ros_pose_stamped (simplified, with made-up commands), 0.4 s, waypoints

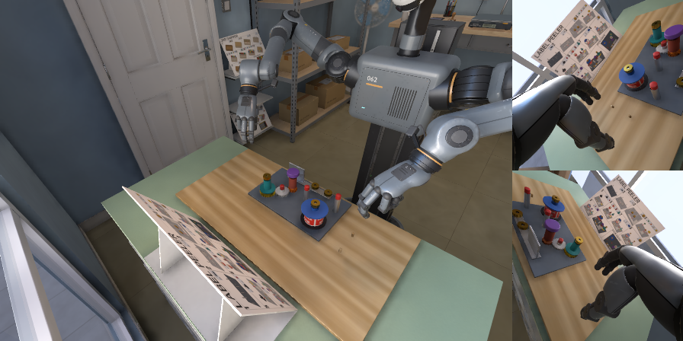R 488 -322 168, 0 0 -100, 85 52 0, 74, tips 17 2 124, 28 92 125, 6 92 125, -13 40 66. L 525 178 166, 0 0 -100, -88 48 0, 74, tips 16 -1 123, 28 -92 125, 6 -92 124, -13 -40 67. Base. Camera 1032 288 662, -52 -57 -64, -70 71 -6
right_pose: {position: {x: 0.4875, y: -0.3222, z: 0.1676}, orientation: {x: 0.489, y: 0.872, z: 0.000, w: 0.002}}
right_gripper: {position: 0.0738}
right_thumb: {thumb_x: 0.0166, thumb_y: 0.0016, thumb_z: 0.1238}
right_index: {index_x: 0.0277, index_y: 0.0918, index_z: 0.1249}
right_middle: {middle_x: 0.0056, middle_y: 0.0921, middle_z: 0.1247}
right_ring: {ring_x: -0.0131, ring_y: 0.0402, ring_z: 0.0665}
left_pose: {position: {x: 0.5251, y: 0.1779, z: 0.1664}, orientation: {x: -0.511, y: 0.860, z: 0.000, w: 0.000}}
left_gripper: {position: 0.0740}
left_thumb: {thumb_x: 0.0162, thumb_y: -0.0013, thumb_z: 0.1234}
left_index: {index_x: 0.0277, index_y: -0.0916, index_z: 0.1247}
left_middle: {middle_x: 0.0056, middle_y: -0.0920, middle_z: 0.1245}
left_ring: {ring_x: -0.0131, ring_y: -0.0398, ring_z: 0.0667}
base: {forward: 0.0000, left: 0.0000, turn_left: 0.000}

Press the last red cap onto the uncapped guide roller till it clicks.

finished: true
